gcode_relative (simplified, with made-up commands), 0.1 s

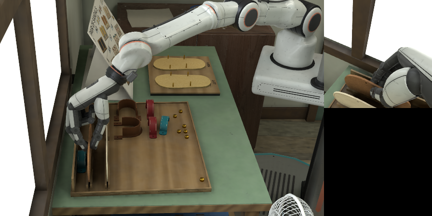R 569 776 102, -13 31 -94, 92 39 0, 1, tips 22 55 176, 34 77 178, 9 77 178, -14 57 86, -30 58 77. Base. Camera 86 1765 923, 23 -81 -54, -96 -29 4

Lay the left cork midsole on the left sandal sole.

G91 G1 X0.8 Y-0.4 Z1.6 A0.0 B0.0 C0.0 S0.0
